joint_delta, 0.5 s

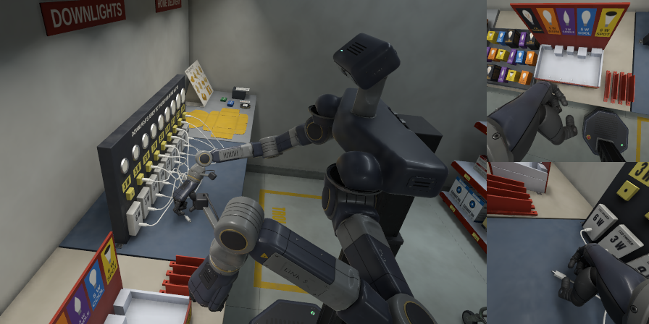R joints 41 52 -78 65 78 -55 -28, 561 -133 28, -14 14 -98, 72 69 0, 11, tips 18 29 107, 17 65 108, 6 44 74, -10 40 66, -21 39 59. L joints 91 85 -66 102 95 -102 54, 355 384 301, -27 -51 -82, -69 -49 53, 11, tips 18 -29 106, 18 -66 107, 6 -44 74, -10 -40 66, -21 -39 60. Torso joints 645. Base. Camera 312 802 850, 4 -86 -50, -99 -9 8

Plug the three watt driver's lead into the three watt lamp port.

R485469503456499528459499t500500500i500500500m500500500r500500500l500500500 L500500500500500500500501t500500500i500500500m500500500r500499501l500500500 B500500500
